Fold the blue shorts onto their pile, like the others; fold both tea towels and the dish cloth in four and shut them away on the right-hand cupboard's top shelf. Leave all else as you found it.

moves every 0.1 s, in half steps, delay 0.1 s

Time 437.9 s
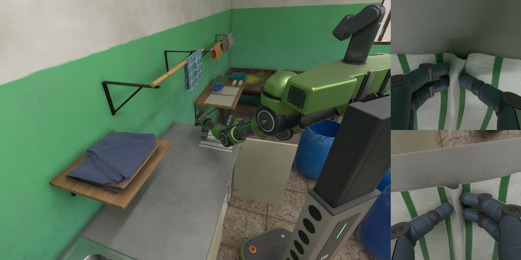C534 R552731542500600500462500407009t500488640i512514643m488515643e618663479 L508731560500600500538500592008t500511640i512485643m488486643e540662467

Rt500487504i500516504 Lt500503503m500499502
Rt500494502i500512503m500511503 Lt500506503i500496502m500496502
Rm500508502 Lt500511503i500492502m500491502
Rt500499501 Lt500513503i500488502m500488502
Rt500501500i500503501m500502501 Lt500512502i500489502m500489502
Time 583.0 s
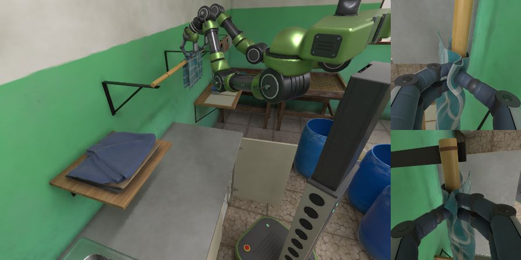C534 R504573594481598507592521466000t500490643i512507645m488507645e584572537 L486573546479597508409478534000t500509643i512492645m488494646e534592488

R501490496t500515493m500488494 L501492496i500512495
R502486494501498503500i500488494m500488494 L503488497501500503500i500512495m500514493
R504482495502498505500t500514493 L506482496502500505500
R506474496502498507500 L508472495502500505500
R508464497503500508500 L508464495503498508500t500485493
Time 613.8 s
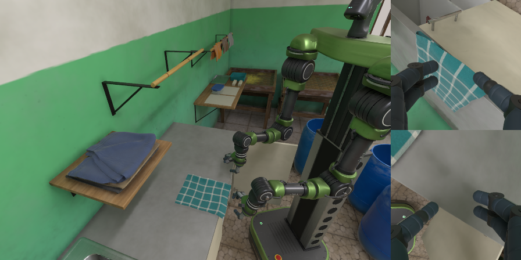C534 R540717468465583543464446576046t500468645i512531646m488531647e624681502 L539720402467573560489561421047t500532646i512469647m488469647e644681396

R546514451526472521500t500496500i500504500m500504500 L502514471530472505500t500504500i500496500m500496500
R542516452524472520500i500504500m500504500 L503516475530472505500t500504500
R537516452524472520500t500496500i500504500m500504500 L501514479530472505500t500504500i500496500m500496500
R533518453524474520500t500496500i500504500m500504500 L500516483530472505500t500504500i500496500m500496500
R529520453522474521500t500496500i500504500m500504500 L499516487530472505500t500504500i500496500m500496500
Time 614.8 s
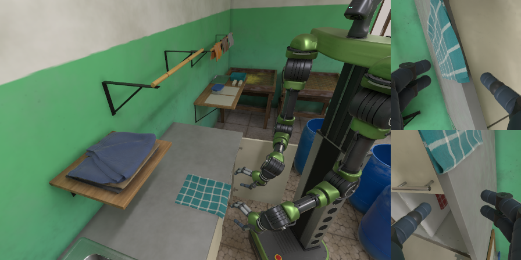C534 R553724446423546545465411531067t500457645i512541646m488541647e628681504 L537727394434536566510591460067t500543646i512458647m488458647e651681397

R496522471517474523500t500496500i500504500m500504500 L493516506525472507500t500504500i500496500m500496500
R491522473517474523500i500503500m500503500 L493516508525472507500
R488522476515474523500i500502500m500502500 L494516511525472507500
R483522477515474523500 L493514512522472509500
R483524478513474522500t500499500 L492514514522472509500
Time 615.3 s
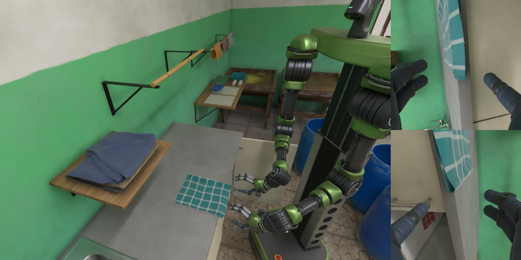C534 R550729440409526533477403513075t500453645i512545646m488545647e627681503 L535730395419520555511597480076t500547646i512454647m488454647e655680399

R480524480513474522500 L492514516522474509500
R481522482511476521500 L492514516521476508500
R487516489507484515500 L494508511513482505500
R496508494503492508500
hold
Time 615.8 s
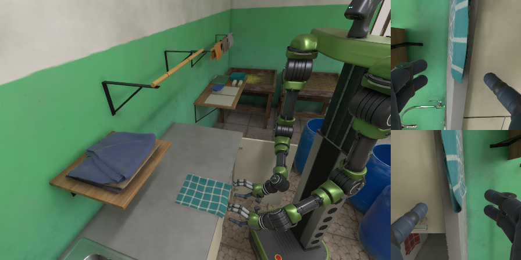C534 R546733435402509519491400502076t500453645i512546646m488546647e627681501 L532733397410509542508600496076t500547646i512454647m488454647e658680400

hold
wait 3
R500500504 L500500504
R500500506
hold
hold
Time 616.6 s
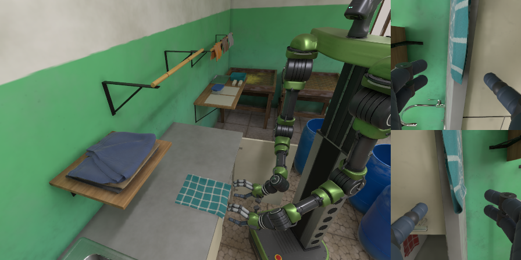C534 R546733436402509519491400502076t500453645i512546646m488546647e627681501 L532733398410509542508600496076t500547646i512454647m488454647e659680399

hold
R492498505 L492498505
R481496510 L481498512
R473498515 L470498516
R468498516t500501500 L466498517
R468498516 L466496515
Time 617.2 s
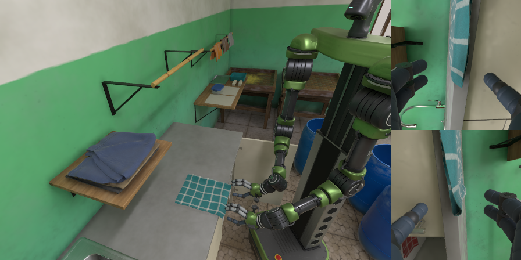C534 R544733437402509519491400502076t500453645i512546646m488546647e627681501 L530733399410509542508600496076t500547646i512454647m488454647e656680399

R470496516t500503500i500497500m500497500 L471496515t500497500i500503500m500503500
R476492512t500506500i500495500m500495500 L476492512t500494500i500504500m500505500
R482490508t500503500i500497500m500497500 L483490511t500497500i500503500m500503500
R490488505t500503500i500498500m500498500 L489488507t500497500i500502500m500502500
R497488503t500509499i500492499m500493499 L495486502t500491499i500508500m500508500
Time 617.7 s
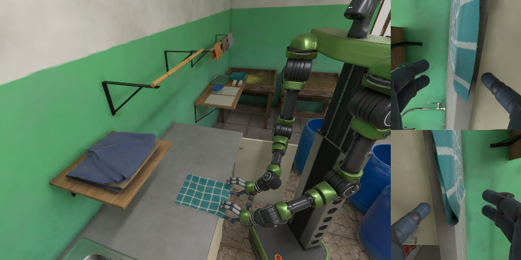C534 R537732440402509519491400502068t500457645i512542646m488542647e627681502 L523732402410509542508600496069t500543646i512457647m488458647e652681397

R501486503t500505500i500495500m500495500 L500486500t500495500i500505500m500505500
R501486503t500505500i500495500m500495500 L502486501t500495500i500505500m500505500
R502486501t500500501i500495500m500495500 L502488501t500496500i500505500m500505500
R502486501t500501500i500495500m500495500 L502488501t500496500i500505500m500505500
Rt500507499i500497500m500497500 Li500503500m500503500
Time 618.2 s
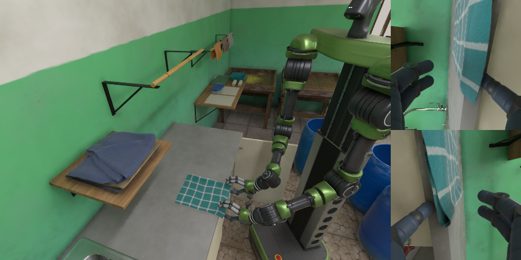C534 R536730440402509519491400502060t500459646i512536646m488536646e627681503 L522730402410509542508600496056t500536645i512463647m488463647e652681397

Rt500516497i500493499m500493499 Lt500490498i500508499m500508499
Rt500526495i500488498m500488498 Lt500497500i500503500m500503500
Rt500528494i500487497m500487497 Lt500501500i500501500m500501500
Ri500491498 Lm500498500
Lt500504501i500498500m500498500
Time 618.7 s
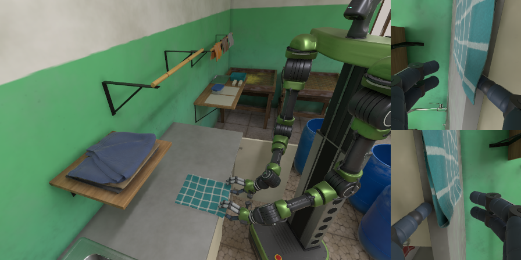C534 R536730440402509519491400502051t500458645i512526645m488527645e627681503 L522729402410509542508600496042t500529645i512470646m488470646e652681397

Rt500507500i500511503m500511503 Lt500503501
Rt500509500
Rt500511500
R504496500i500507501m500506501 Lt500498500i500502500m500501500
R506502500t500515499 L504502501t500490498i500507499m500507499
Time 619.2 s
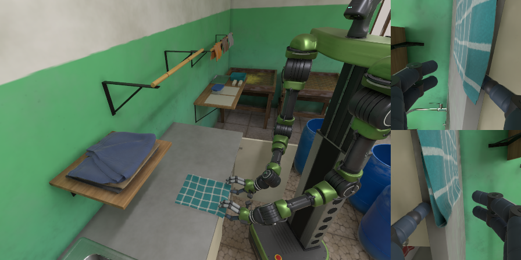C534 R536729440402509519491400502057t500456646i512530646m488530646e627681503 L522729402410509542508600496049t500534646i512468646m488468646e652681397

R507502498t500517499 L504504500t500495499i500505500m500505500
R509500499t500517498i500501500 L504504500i500502500m500502500
R509494499t500504499i500497500m500497500 L504504500t500493498i500506499m500506499
R509488499t500509498i500491498m500491498 L504504501t500499501i500502501m500502501
R507484498t500516496i500486497m500487497 L504504501t500497501i500504501m500504501
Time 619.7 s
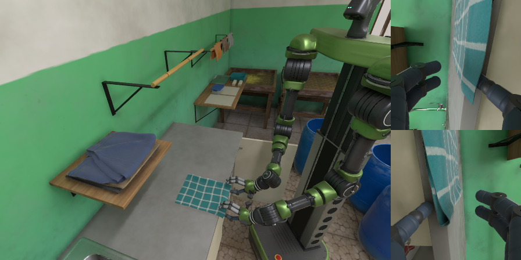C534 R536730440402509519491400502058t500459647i512534647m488533647e627681503 L522730402410509542508600496039t500529645i512472646m488472646e652681397

R504488501t500503500i500501500m500502500 L504506501t500498502i500503501m500503501
R499486502t500500501m500506501 L502506501t500496501i500505500m500505500
R499484504 L500506500t500495500i500505500m500505500
R496482505i500503501m500503501 L500504500t500494500i500506500m500505500
R496484505m500501500 L502504501t500497499i500502499m500501499
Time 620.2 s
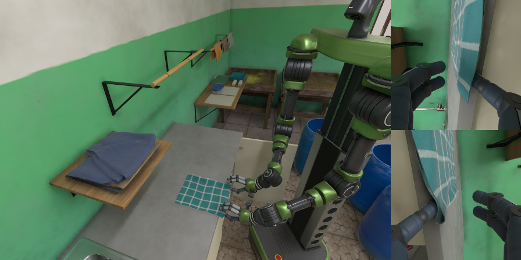C534 R537726439402509519491400502047t500467645i512531646m488531646e628681503 L523731402410509542508600496027t500522646i512479647m488479647e652681397

R496486505t500501500i500499500m500499500 L504504501t500491497i500507498m500507498
R494490504 L504504501t500497500i500503500m500503500
R492494505i500498500 L502506501t500496501i500504501m500503501
R492498505t500507498i500494499m500494499 L502506501t500498501i500503501m500503501
R494498504t500501500i500499500m500499500 L502506501t500496500i500505500m500504500
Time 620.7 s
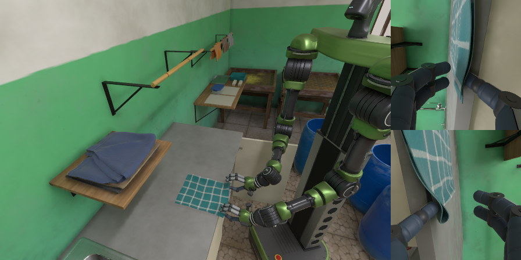C534 R536724440402509519491400502047t500467646i512531647m488531647e628681504 L523732402410509542508600496014t500515645i512485646m488484646e651681397

R497498503 L504504501t500495500i500506500m500505500
Lt500495500i500506500m500505500
L502500501t500496500i500505500m500505500
L502500501t500495500i500506500m500505500
Lt500495500i500506500m500506500
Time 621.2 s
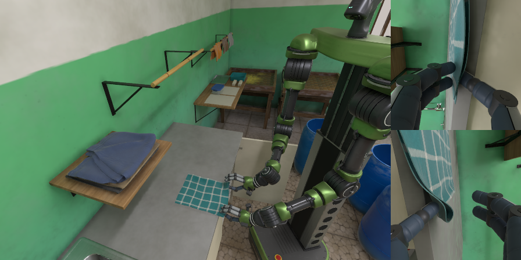C534 R534724441402509519491400502044t500469646i512530647m488530647e628681504 L523734402410509542508600496002t500510645i512491647m488490647e651681397

Lt500494499i500507499m500506499
Lt500498499i500506499m500508499
Lt500491496i500509496m500508497
Lt500482491i500516492m500514493
Lt500474486i500521489m500520490
Lt500473485i500522488m500522489
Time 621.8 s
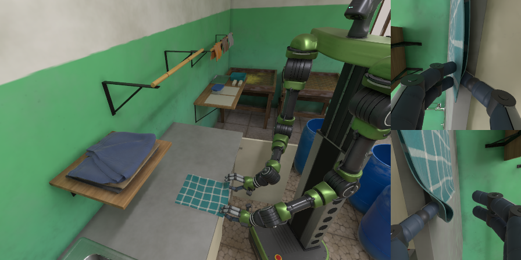C534 R534724441402509519491400502044t500469646i512530647m488530647e628681504 L523734402410509542508600496000t500509647i512493648m488491648e651681397

Lt500474485m500522489
hold
Rt500501500
R497498503497500490500
R492498503495500479500i500499500
R490498503494500470500t500501500m500499500
R490498503496500466500t500502500i500498500m500498500
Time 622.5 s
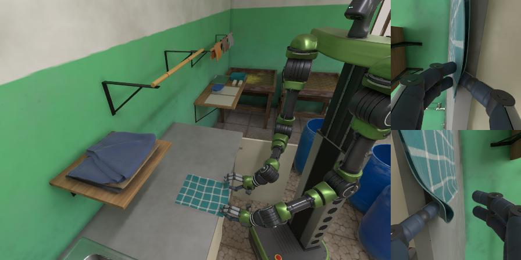C534 R533724441403516519484401503043t500469646i512530647m488530647e628681504 L523733402410508542507600496000t500508646i512493648m488491648e651681397

R490498503494500466500t500504499i500497499m500497499
R489498502494500466500t500508498i500494499m500494499
R489500500493500467500t500512497i500491498m500491498
R491500501493500467500t500499501i500500501m500499501
R490500503493500467500i500502501m500502501
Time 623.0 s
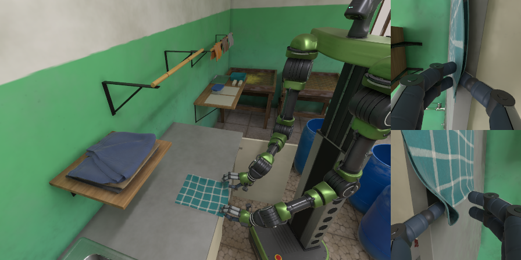C534 R531724441410539517462408507030t500477644i512524646m488525646e626681502 L523733402410508542507600496000t500508646i512493648m488491648e651681397

R490500503493500467500t500496502i500502501m500503501
R495502502496500477500m500500501
R500504500t500503500i500497500m500497500
R504504500500502496500t500505498i500496499m500496499
R506504500t500503500i500498500m500497500
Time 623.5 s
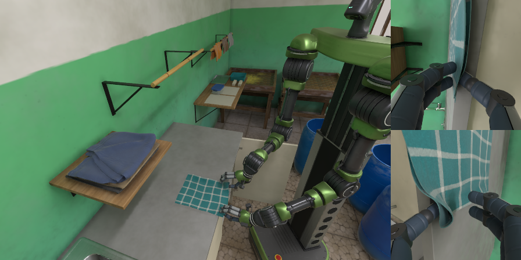C534 R530726441419557515444418510031t500475646i512524646m488524647e623680499 L523734402410508542507600496000t500508646i512493648m488491648e651681397

Rt500503500i500498500m500498500
R506504500t500508498i500494499m500493499
R504504500t500504500i500496500m500495500
R504504500t500504500i500496500
R504504501i500497501m500497501
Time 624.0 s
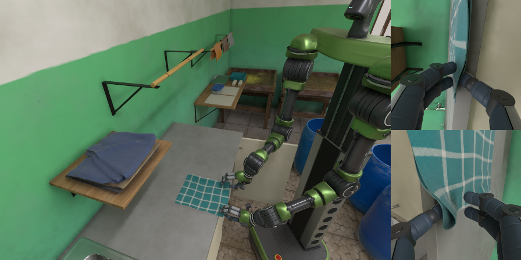C534 R531727441420557516444418511018t500483644i512519646m488518646e623680499 L523733402410508542507600496000t500508646i512493648m488491648e651681397

R506504502t500503501i500496501m500496501
R506504500i500496500m500495500
R504504500t500502499i500498499m500497499
R504504500t500510496i500492497m500492497
R504504500t500505500i500495500m500495500
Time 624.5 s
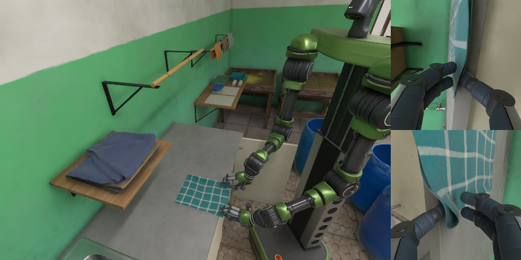C534 R532728441420557516444418511011t500486645i512514646m488513646e623680499 L523733402410508542507600496000t500508646i512493648m488491648e651681397

R506504500t500502501i500497501
R506504500t500500502i500498501m500498501
Rt500503501i500496500m500496500
Ri500495500m500495500
Rt500504500m500495500
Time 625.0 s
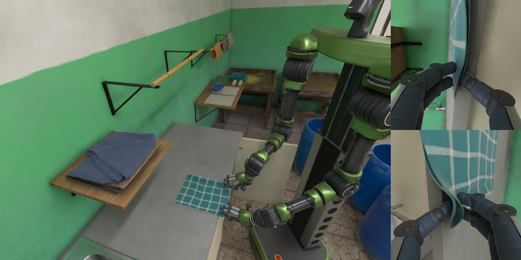C534 R532729441420557516444418511001t500491646i512509646m488508647e623680499 L523733402410508542507600496000t500508646i512493648m488491648e651681397

Rt500506500i500495500m500494500
Rt500502499i500494499m500493499
Ri500493499
Rt500506497i500496498m500494497
Rt500515493i500490495m500488494
Rt500524488i500484491m500482490
Rt500528484i500480489m500479488
Rt500527485
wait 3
R503494499501500503500 L502496501
R504486500500498506500 L504488501501500498500
R505480498501498509500 L504480501
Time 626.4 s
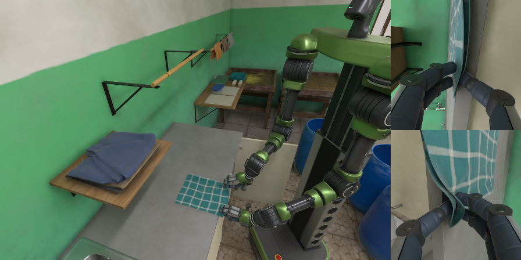C534 R532728441420557516444418511000t500491646i512507647m488506648e623680499 L523733402410508542507600496000t500508646i512493648m488491648e651681397

R506476500500500511500 L506474500
R508474501502500511500 L504470500499500497500
R508472501502500511500 L504466500t500478487
R509470499503500514500 L504462500499500497500
R507466498503500514500 L506460500
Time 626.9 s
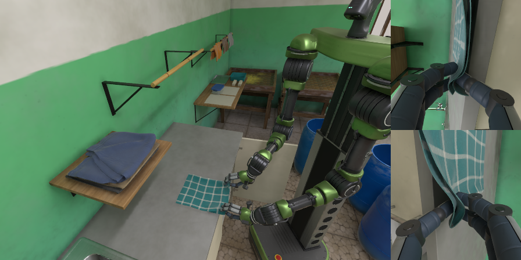C534 R533724441415551516450414509000t500491646i512507647m488506648e625681501 L524728401410510542509599496000t500506645i512494647m488494647e653681397

R509462499503500516500m500479489 L504456500
R509458499503500516500 L504452500499500497500
R511454500503500516500 L504448500
R509452499503500516500 L507444498
R509450499503500516500 L507442498501500498500
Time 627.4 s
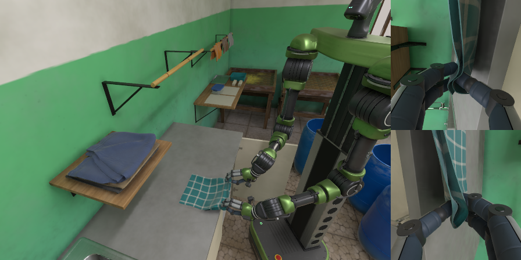C534 R535715440410541517460409508000t500493646i512506647m488505647e627681503 L524719401410512542511599495000t500506645i512494647m488494647e656680398

R509448499504500517500 L505440498
R509446499504500517500 L504438500
R511444500503500516500 L506436500500500500500
R511442500501498515500 L511434500
R513442499501498515500 L513432499500498500500
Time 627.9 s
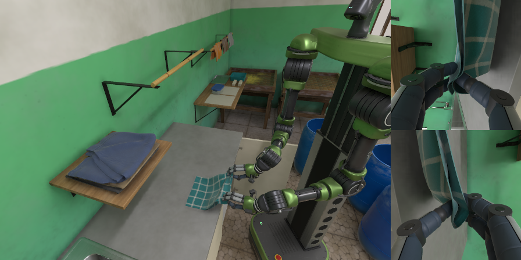C534 R536703440406529518471404505000t500493646i512506647m488505647e628681504 L525706401410513542513599496000t500506645i512494647m488494647e658680398

R515440501501498513500 L515432499
R516440502501498513500 L517432500500496500500
R518440503502496511500 L521434501500494500500
R521444506502494511500 L526436504500494500500
R526450510500492511500 L535440509500492500500
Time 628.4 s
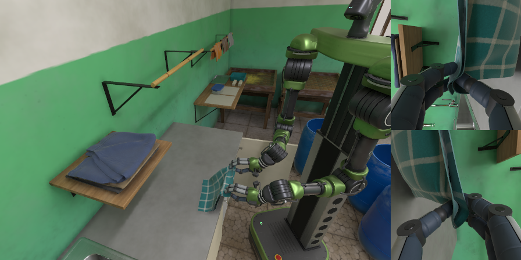C534 R539692439403521516480402504000t500493646i512506647m488505647e629681506 L528693400409514540513599496000t500506645i512494647m488494647e660680399

R532456518498490510500 L541448516500490500500
R535470526500486506500 L551466524500486500500
R537482533500484504500 L558480528500484500500
R534496539501484503500 L560496533499482502500
R533506543499484502500 L556504538501482503500
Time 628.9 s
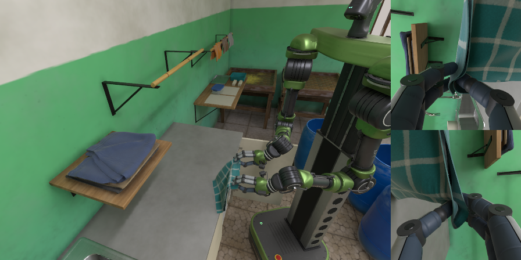C534 R545682443401514507486401503000t500493645i512506647m488505647e633680515 L538682403406515531514599497000t500506645i512494647m488494647e670678400

R528514545499484502500 L552514543501484503500
R524518550500484500500 L547518546500484500500
R519520550500484500500 L542520548500486500500
R517522551500486500500 L537522548499486502500
R515526551499486502500 L533524549499486502500
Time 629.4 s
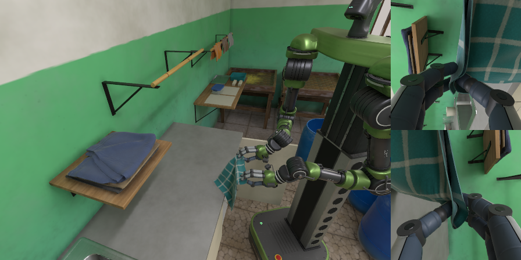C534 R551685453401514495486401501000t500493645i512506647m488505647e641676531 L548685412403514519514599499000t500506645i512494647m488494647e685673392

R512526552499486502500 L531526548499488502500
R511526549499488502500 L529524547502488501500
R509524548502488501500 L527526547502488501500
R510524547502490501500 L525524546500488500500
R508524546500490500500 L522524545499490502500
